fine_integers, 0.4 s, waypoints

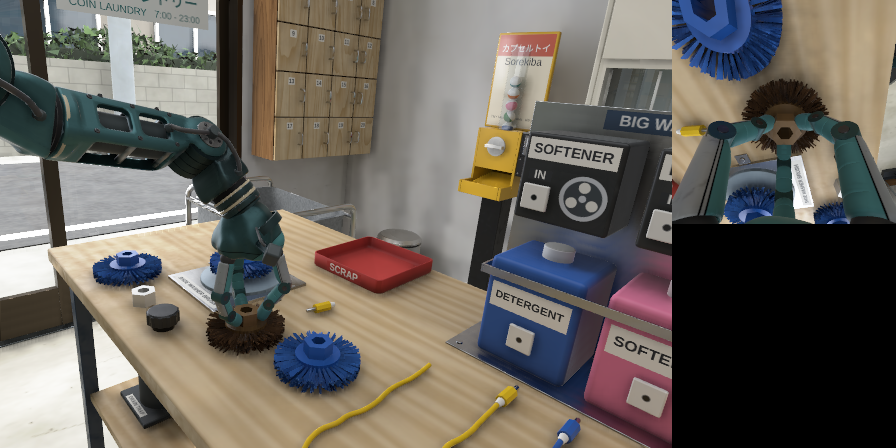R 505 11 40, 0 0 -100, -72 69 0, 28, tips 0 -21 152, 20 12 152, -19 11 152. Base. Camera 182 -497 366, 66 69 -30, 73 -68 7
50529,1084,3982,12390,-28867,30,2774,0,-2092,15186,2015,1163,15208,-1933,1116,15220,0,0,0

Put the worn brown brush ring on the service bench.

50518,1078,3970,12264,-28921,30,3178,0,-2344,15210,2143,1230,15223,-2061,1182,15238,5,0,1
